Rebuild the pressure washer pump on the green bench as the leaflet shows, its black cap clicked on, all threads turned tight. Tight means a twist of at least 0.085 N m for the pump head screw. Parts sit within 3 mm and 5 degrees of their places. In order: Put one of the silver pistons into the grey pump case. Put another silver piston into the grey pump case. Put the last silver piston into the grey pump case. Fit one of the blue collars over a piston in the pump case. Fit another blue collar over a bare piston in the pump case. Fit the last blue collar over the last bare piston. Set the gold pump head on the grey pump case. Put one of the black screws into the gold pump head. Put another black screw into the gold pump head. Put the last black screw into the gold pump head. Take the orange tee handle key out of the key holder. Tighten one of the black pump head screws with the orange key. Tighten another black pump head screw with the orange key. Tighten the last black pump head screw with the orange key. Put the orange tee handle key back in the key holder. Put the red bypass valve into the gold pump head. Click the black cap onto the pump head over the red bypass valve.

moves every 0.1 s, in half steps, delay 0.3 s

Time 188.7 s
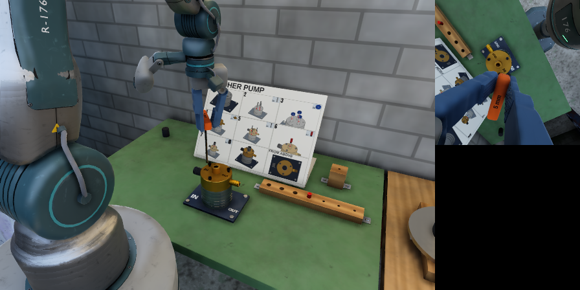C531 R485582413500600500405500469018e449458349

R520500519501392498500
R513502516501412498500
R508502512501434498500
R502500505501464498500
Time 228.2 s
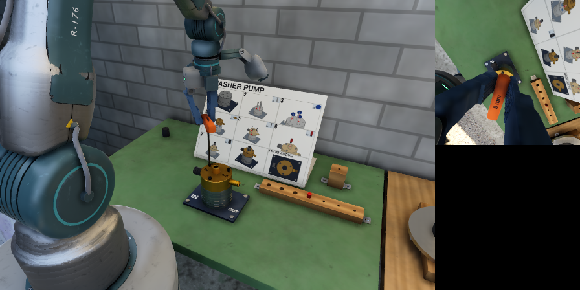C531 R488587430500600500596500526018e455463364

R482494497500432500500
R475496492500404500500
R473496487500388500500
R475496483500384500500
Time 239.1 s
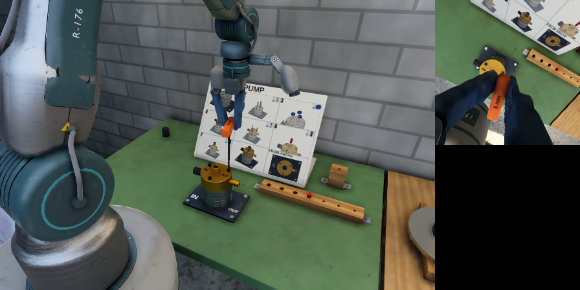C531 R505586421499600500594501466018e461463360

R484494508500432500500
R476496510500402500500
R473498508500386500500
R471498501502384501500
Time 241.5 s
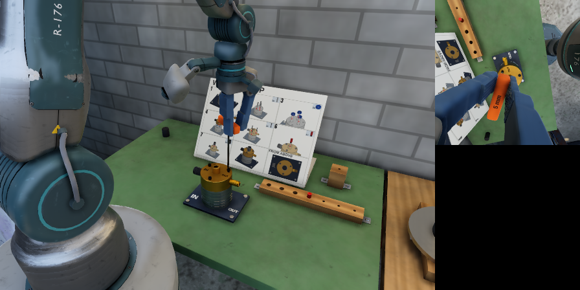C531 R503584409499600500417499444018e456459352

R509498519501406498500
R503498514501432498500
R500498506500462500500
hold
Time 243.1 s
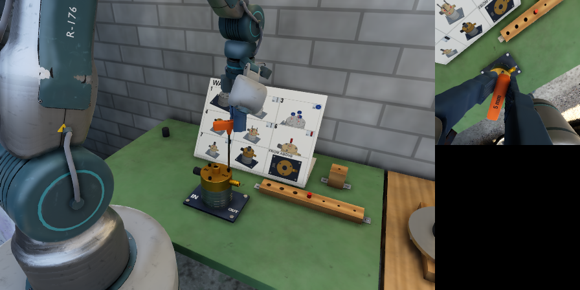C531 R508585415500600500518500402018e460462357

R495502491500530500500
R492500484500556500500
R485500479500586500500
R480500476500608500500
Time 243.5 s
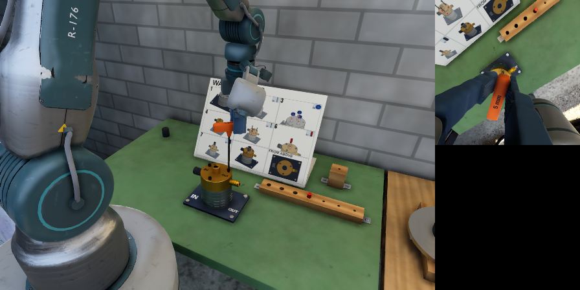C531 R508586414500600500514500401018e461462357

R474500480499616502500
R471500486501616503500
R469500491500616504500
R468500498502616505500
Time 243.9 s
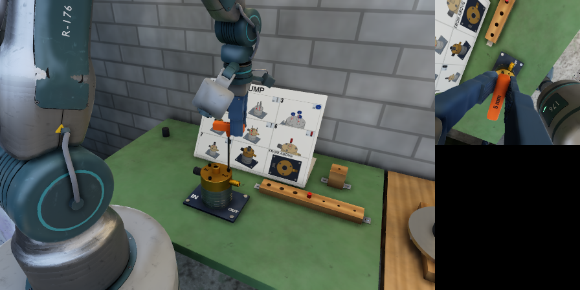C531 R506586411501600500461501408018e458460354

R470500505502618505500
R470500509503618503500
R472500514503616503500
R477502519506616502500
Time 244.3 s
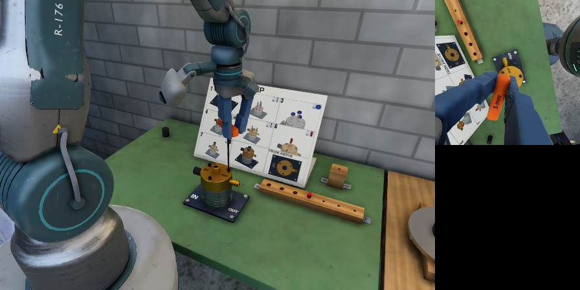C531 R500586409502600499406501465018e455459352

R482500523506616502500
R489500526506616502500
R495500528506616502500
R499500528506618500500
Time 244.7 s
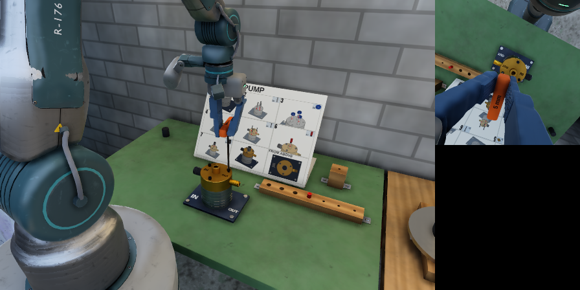C531 R496586412501600498411502545018e454459353

R504500528505618498500
R511500526505616498500
R517500522504616500500
R523500518505616498500
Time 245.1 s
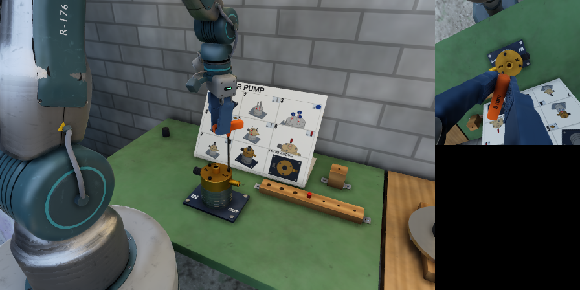C531 R494586417500600498471502596018e455460356

R525500513503618497500
R527500507502618496500
R529500503502618496500
R528500496502616496500
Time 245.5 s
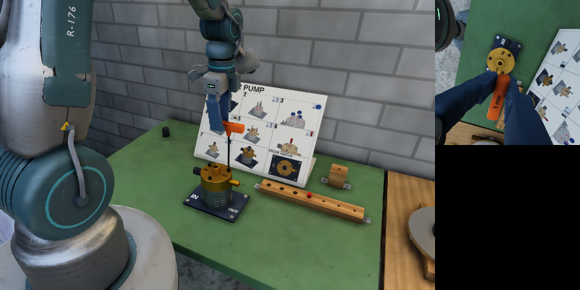C531 R497587421499600499550502586018e457462360

R526500489499616497500
R523500486499606497500
R516502487499586497500
R508496490499556497500
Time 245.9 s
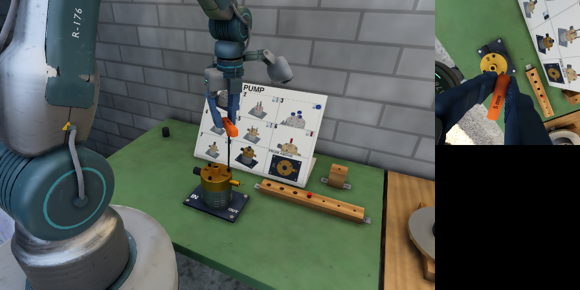C531 R502587423499600500597501522018e460463361

R502490494
R498484499498496499500
R494484504498476499500
R488490508498448499500
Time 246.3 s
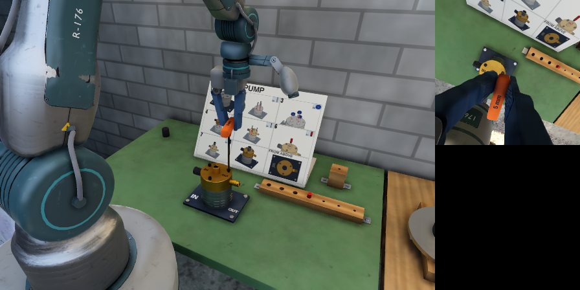C531 R505587421500600501593500462018e461463360

R479496509500416500500
R474498506500392500500
R471498503502384501500
R470496498502382501500
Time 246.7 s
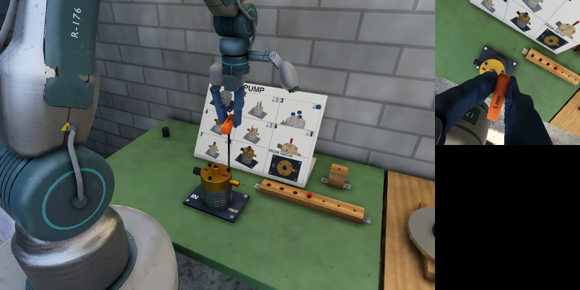C531 R505584421500600499597500476018e460462360

R473496493500382500500
R473496487500382500500
R475498481500382500500
R480498476500382500500
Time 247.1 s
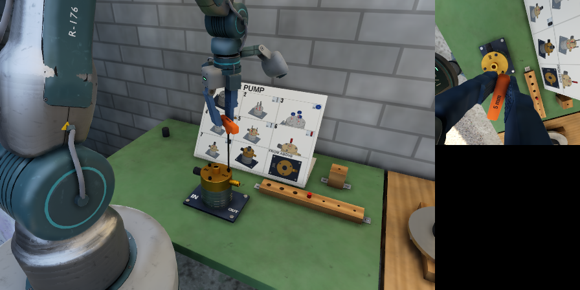C531 R500585423500600500586500552018e457462359

R486498472500384500500
R490498472499384502500
R497498471499382502500
R503498471500382500500
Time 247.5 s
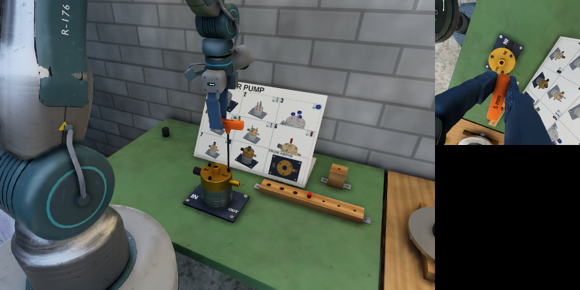C531 R495584419501600500520500598018e455460356

R508498471500382500500
R513498473498382499500
R518498477498382499500
R522498483498382499500
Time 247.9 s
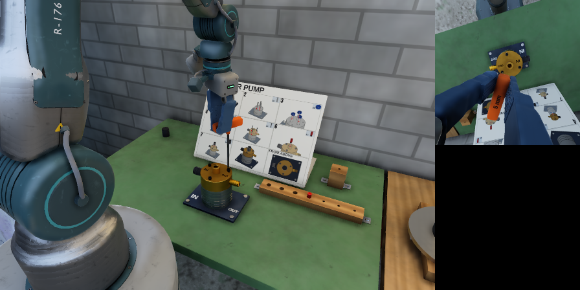C531 R494585414500600501442499582018e453459352

R525498487498382499500
R525498491499382497500
R528498496501382498500
R526496505500380500500
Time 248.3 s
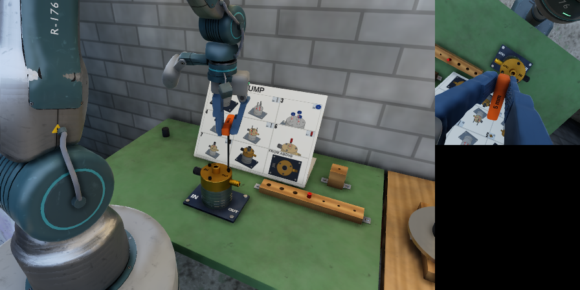C531 R498585410499600500401499513018e454459351

R526496511498380499500
R522498516499382497500
R517498520501382498500
R511498520501396498500
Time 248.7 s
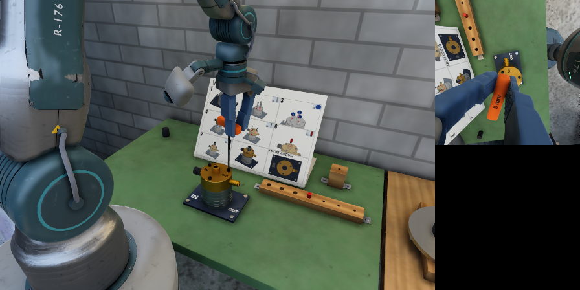C531 R503585409499600500423500436018e457460352

R506496516501418498500
R501498509501448498500
R498498504500476500500
R499498502500492500500
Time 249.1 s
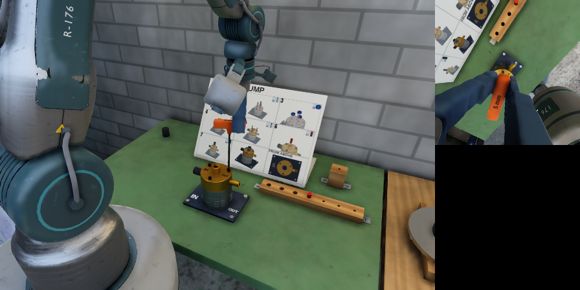C531 R508585413499600500493500400018e460461355

hold
hold
R497496497
hold
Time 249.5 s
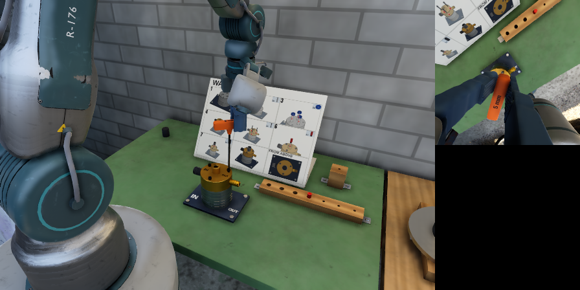C531 R508585415500600500517500401018e460462356

hold
R496500498
R496502498
R497504497
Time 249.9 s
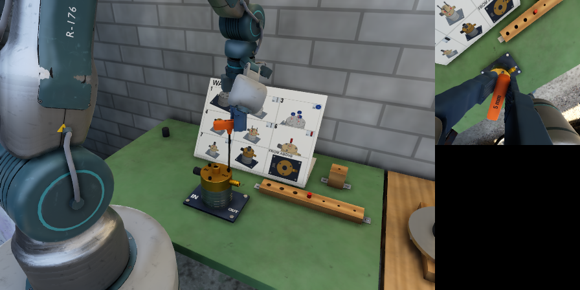C531 R508585415500600500517500401018e460461356

R499504497
R499504497
R497504497500506500500
R497502492500520500500
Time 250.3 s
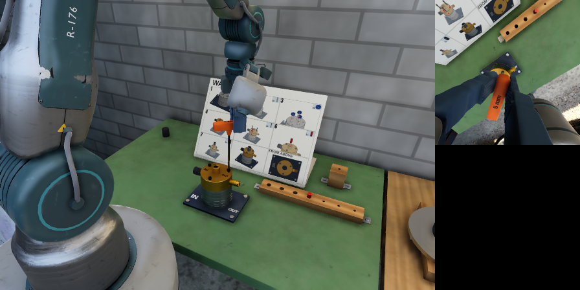C531 R508586414500600500517500401018e460462357

R493500486500540500500
R489498480500572500500
R481498477498598499500
R476498479497612501500
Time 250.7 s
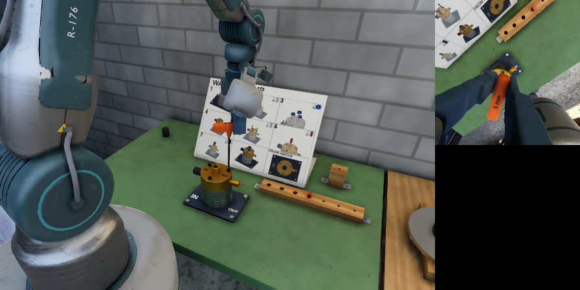C531 R508587414500600500508500400018e460462357

R473498482498616504500
R472500488500616506500
R470500494500616506500
R470498500500616506500
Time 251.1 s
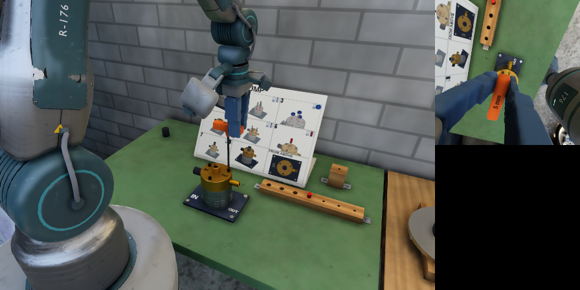C531 R504587410502600500444501417018e458460354

R469500507500616504500
R472500510503616503500
R474500515503618503500
R479500519503618503500
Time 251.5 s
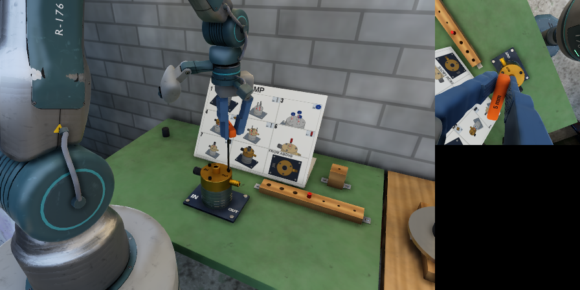C531 R499587409501600499401501485018e455459353

R484500524503616503500
R489500526504616502500
R495500526504616502500
R502498527504618500500
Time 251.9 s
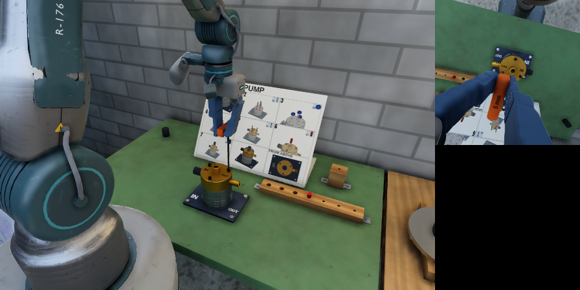C531 R495587413500600498421502562018e454459354

R509498525504618500500
R514498523503616499500
R517498520503616499500
R522500516502616496500
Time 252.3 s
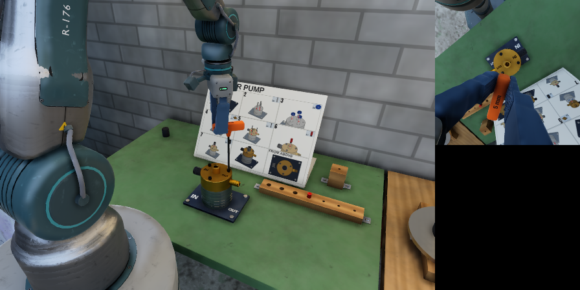C531 R494587418499600498491502600018e455461357

R524500510502616496500
R526498505500616496500
R527498498499618497500
R527498492499618497500
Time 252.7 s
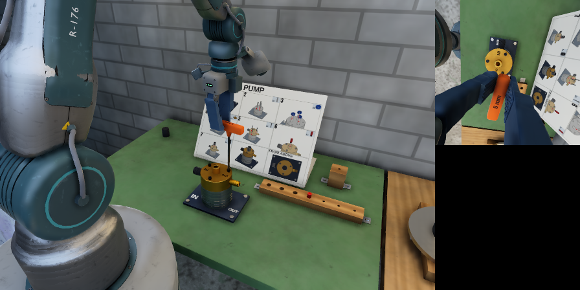C531 R498587422498600499566502575018e458462360

R525498487499614497500
R517500485497594497500
R509498489496570498500
R503492493496538498500
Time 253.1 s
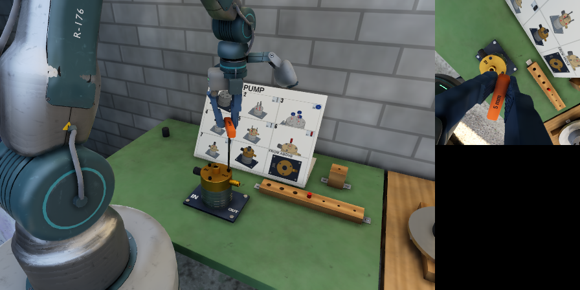C531 R504587422498600501600502502018e460463361

R500484496496510498500
R496482500498484499500
R491486505498464499500
R483494510500432500500
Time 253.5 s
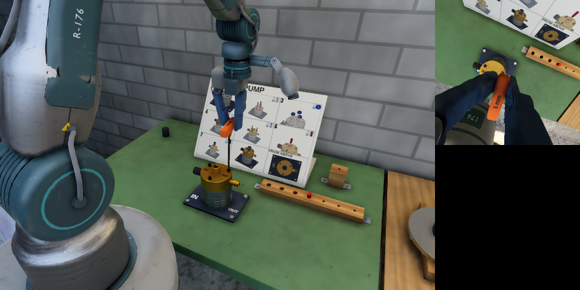C531 R506586421499600500592501461018e461463360

R476498511500404500500
R469498507502388501500
R470498500503384499500
R470496494503382499500
